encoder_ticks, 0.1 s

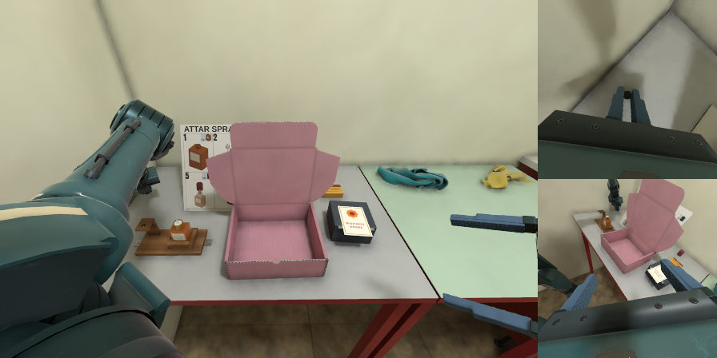R joints 31 28 -13 121 -90 85 -55, 403 -69 281, 9 89 -45, 92 10 39, 110. L joints 95 41 137 58 80 24 -39, 360 783 40, 22 48 -85, 91 -41 0, 13. Torso joints 463. Base. Head 34 36. Camera 101 50 555, 66 46 -59, 57 -82 0
2400,2368,1902,3423,1022,3019,1421,110,3129,2511,3604,2712,2954,2316,1599,13,463,0,0,2048,2441,2463

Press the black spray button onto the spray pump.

2400,2368,1902,3423,1022,3019,1422,110,3242,2446,3547,2890,3120,2323,1370,0,462,0,0,2048,2440,2463
